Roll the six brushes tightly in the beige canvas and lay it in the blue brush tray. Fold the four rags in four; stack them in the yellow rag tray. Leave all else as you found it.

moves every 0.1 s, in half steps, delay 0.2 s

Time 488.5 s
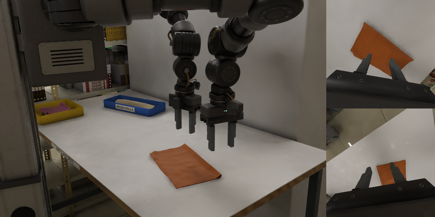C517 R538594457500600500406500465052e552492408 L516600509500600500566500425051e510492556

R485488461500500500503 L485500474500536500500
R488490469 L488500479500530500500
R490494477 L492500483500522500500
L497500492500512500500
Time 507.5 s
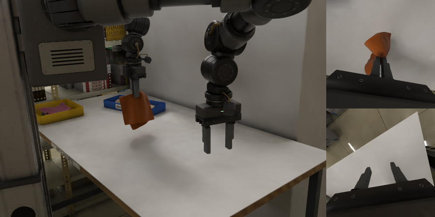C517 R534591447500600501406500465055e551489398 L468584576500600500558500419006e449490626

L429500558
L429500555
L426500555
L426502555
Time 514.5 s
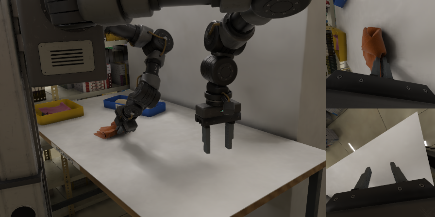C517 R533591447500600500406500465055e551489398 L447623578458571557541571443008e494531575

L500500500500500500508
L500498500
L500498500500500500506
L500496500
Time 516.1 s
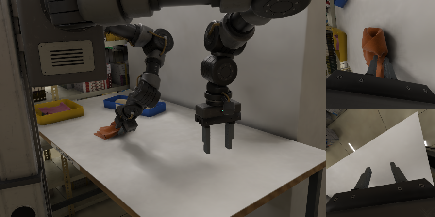C517 R533591447500600500406500465055e551489398 L448623578458570557541571443018e494531575

hold
hold
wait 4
L501498502499500498500
L501492502495500496500
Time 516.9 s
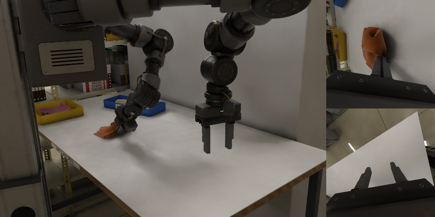C517 R533591447500600500406500465055e551489398 L447623578458570557541571443003e494531575

L500484503492500493500
L501478504489500493500
R501498502501500502500 L501474504488500491500
R504498505504502502500 L504472505488498491500
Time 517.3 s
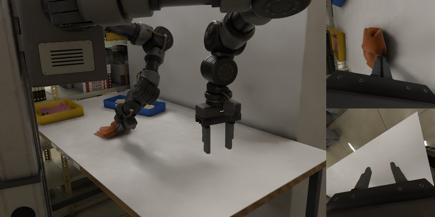C517 R534591447500600500406500465055e551489398 L448621578460574555544568441003e494529577

R507496509510502503500 L502476503489498493500
R510496513512502503500 L501482502492500493500
R511496514514502505500 L504480502492500493500
R512496516515504506500 L511472504487498490500
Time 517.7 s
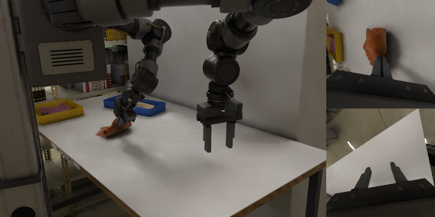C517 R535590449499600506406501466055e550489394 L448616579464580548548560436003e492521586

R511496517516504505500 L520458510481496485500
R511496517516504505500 L528446514477496480500
R511496517515504503497 L534438511474494477500
R512494516516504505500 L540436509472494476500e406408604
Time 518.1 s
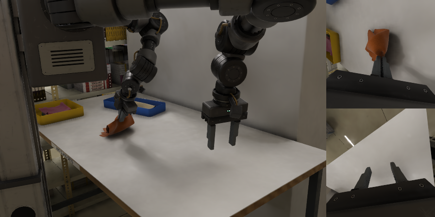C517 R537589451496599515405501468055e549491389 L451610580470587540553550431003e490514593

R509494515515502506500 L545438503473492478500e395422597
R511494517515502506500 L553440500477488480500e408432574
R511496517515504503500 L558444493481486482500
R509498515515504503500 L563446489482486483500
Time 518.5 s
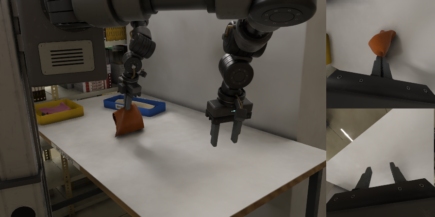C517 R539588454492597525405500470052e548492383 L459597581483596522562528427003e474496612

R509496515516504505500 L565448485482486483500e445464527
R508494517516504505500 L564450481482486483500e448478525
R505496514512502503500 L549462485486488485500e464488515
L527478492e480492510
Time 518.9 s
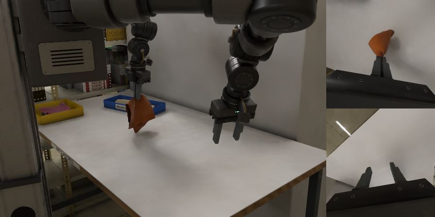C517 R541588458490593535404500473052e546495379 L471587579492599509571512431003e461486620

hold
L502500499
L500502500500498500500
L500500500
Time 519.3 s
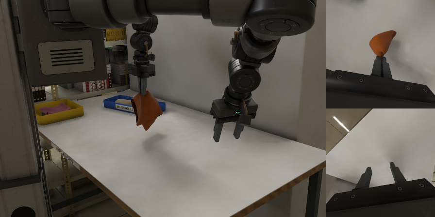C517 R541587459490592539404501473052e545496377 L476583578497600504574505433003e456484622

hold
hold
R501498507505502504500 L523484487499492498500
R504496515511504504497 L546468474499484498500
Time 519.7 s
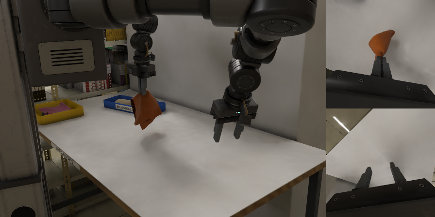C517 R541587459490592539404501473052e545496377 L476583578497600504575505434003e456484622

R505496516516504505500 L562458462499478498500
R505498516516504505500 L561458458499478498500
R501498514515504503500 L558460457498476497500
R499494518517504502500 L557460459496476498500
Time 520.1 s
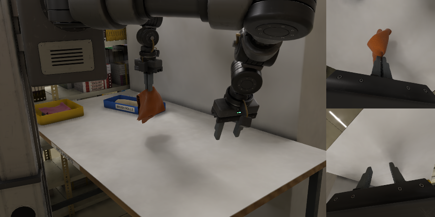C517 R542587462488588546403500475049e544498375 L485577573498600503582504443003e462480619

R498494520517502502500 L556462461496478498500
R498496520515504503500 L557462459498478497500e540468464
R499498518515504503500 L557464453498476497500e543466457
R498498517515504503500 L556466449499476498500
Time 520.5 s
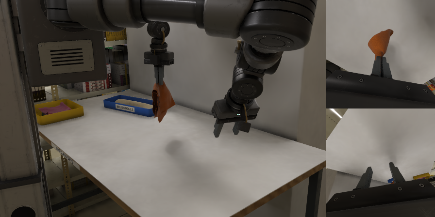C517 R542586465488583555403501477049e542501372 L496569565499600501590502456003e470474612

R496496518517504502500 L555468447499476498500
R495494519517504502500 L552472447499474498500
R495496519517504502500 L551474445499474498500
R495496519515502503500 L550474444500474500500
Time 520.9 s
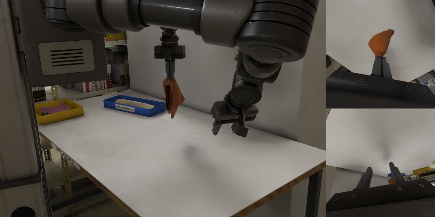C517 R542585469488576564402501480049e541505369 L507563554500600500596500471003e479468604

R493496521515504503500 L549474442500476500500
R493496521515504503500 L548476445500476500500
R492496519515504503500e495516496 L538480455500480500500
R495496519517504502497 L530486467500484500500
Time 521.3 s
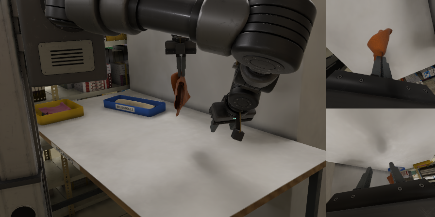C517 R541585473488569572402501483049e539509368 L517558543500600500599500488003e488465593

R493496521517504502500 L520492477500488497500
R493496521515504503500 L517496479499490498500e513492475
R493496521515502503500 L517496477500490500500e515494473
R493496521515502503500 L522496470500488500500e518496468
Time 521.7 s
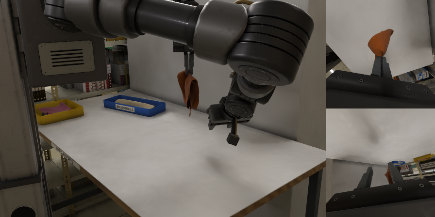C517 R539584477489560579401501485046e538512367 L523555537500600500600500499003e493464586

R493496518517504502500 L524496466500488500500
R495494519517504502500 L524496466500488500500
R494498515512504503500 L518496474500490500500
R497498512508502501500 L514496482500492500500
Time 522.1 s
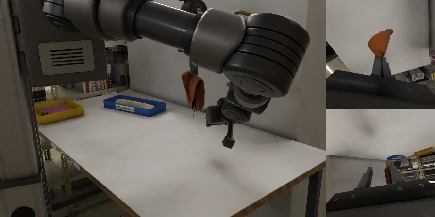C517 R538583481489551585401500487046e537517367 L527555531500600500600500506003e496463580

L507498492
L503500498500498500500
hold
hold
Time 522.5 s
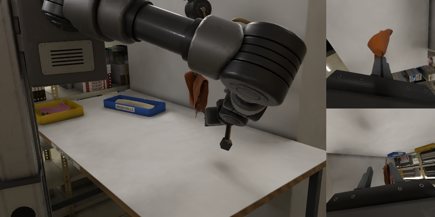C517 R538583483490547588401500489046e536520367 L529554528500600500599500511003e498464576

hold
hold
hold
hold
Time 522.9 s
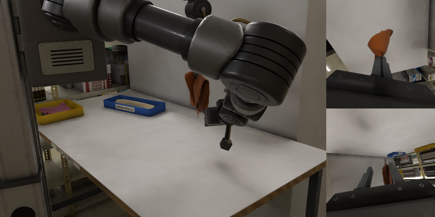C517 R538583483490547588401500489046e536520367 L530554527500600500599500511003e498464576

hold
hold
hold
hold
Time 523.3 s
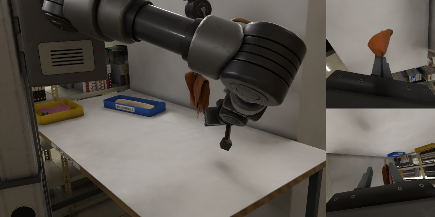C517 R538583483490547588401500489046e536520367 L530554527500600500599500511003e498464576

hold
hold
hold
hold
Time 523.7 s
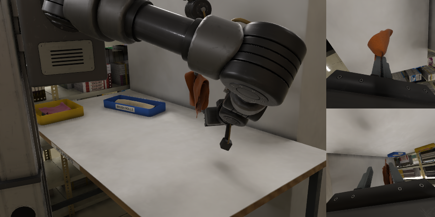C517 R538583483490547588401500489046e536520367 L530554527500600500599500511003e498464576

hold
R496496508506500501500 L498494501
R493494518511500501497 L498488501
R491492527517500502500 L500482500e495480496
R492488532520500502500 L500480500e492472493
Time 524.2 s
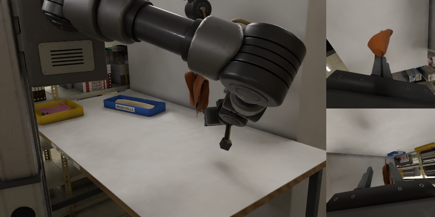C517 R537583483490545589401500489046e535520367 L529554528500600500599500511003e498464576

R490488533521500501500 L499478498
R490488533522500503496 L499478498
R490488536522500503500 L500476500
R491488535522502503500 L501476502
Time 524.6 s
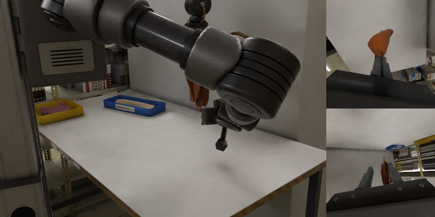C517 R536581490489533594401500488039e535526369 L529550527500600500599500511003e497459575

R490488536520502502500 L500478500
R490488533520500502497 L500478500
R491488535521500501500e496530528 L499478498
R490488533522500503500 L500476500e491474495
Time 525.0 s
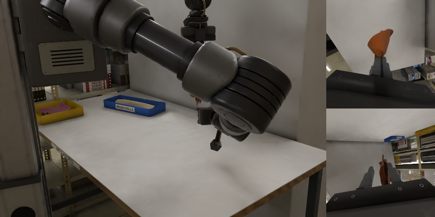C517 R534578496489519598401500489036e533533373 L529545527500600500599500511003e496456575

R490488533520500502500 L498478501e491476495
R490488533520500502497 L498478501e491478495
R490488533521500501500 L498478501
R490490533521500501500 L500476500
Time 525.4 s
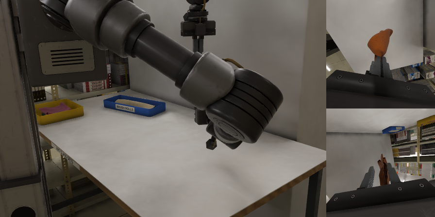C517 R532576503488505599401500488033e532539378 L529541527500600500599500511003e494452574

R492488532520500502500 L500476500
R490490533520500502497 L500478500
R492490526515500503500 L500482500
R493494518511502501500 L500488500
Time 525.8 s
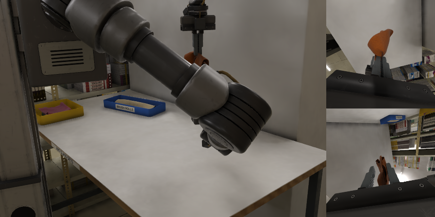C517 R530574509488491599401500488030e530546385 L529536528500600500599500511003e493449574

R497496510506502501500
R500500503503500500500
hold
L500498500
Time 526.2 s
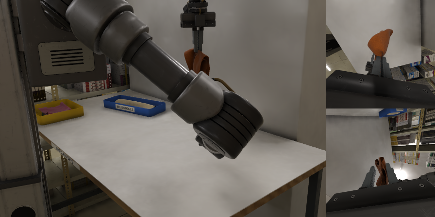C517 R529573513489484598401500489030e528551389 L529534528500600500599500511003e492448574

hold
R498498504
R497498510
R498496520
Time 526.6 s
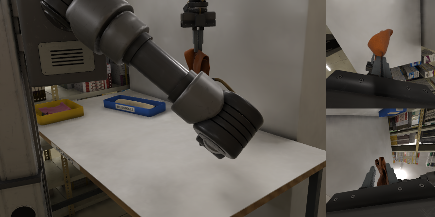C517 R530573513489484598401500489030e528551389 L529534528500600500599500511003e492448574

R498496527
R496494531500500500497
R496496531
R496494531
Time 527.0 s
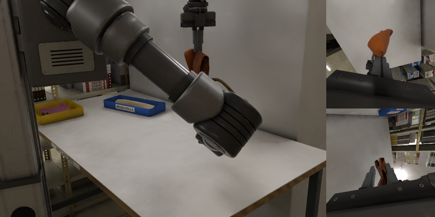C517 R529572517489484598401500488030e528552392 L529534527500600500599500511003e492448574

R498494530
R498494530
R498496530
R496496531e505500529
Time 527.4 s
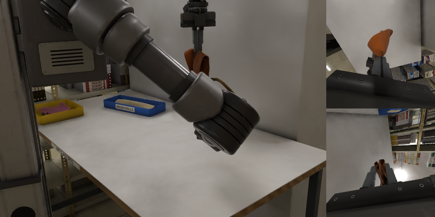C517 R528571523488484598401500488027e529553397 L529534528500600500599500511003e492448574

R496494531500500500497e505498529
R496496528e504500525
R499496521e502502519
R500498513
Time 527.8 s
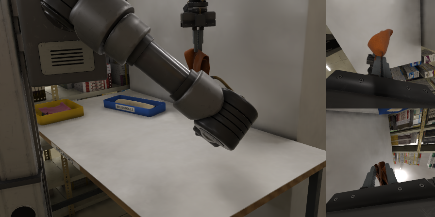C517 R528570529488484598401500488025e529553402 L529534528500600500599500511003e492447574

R499498506
hold
hold
hold
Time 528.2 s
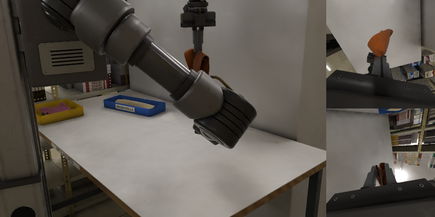C517 R528570531489484598401500488024e530553405 L529534528500600500599500511003e492448574

hold
hold
hold
R498502501500500500492
R498504504500500500476
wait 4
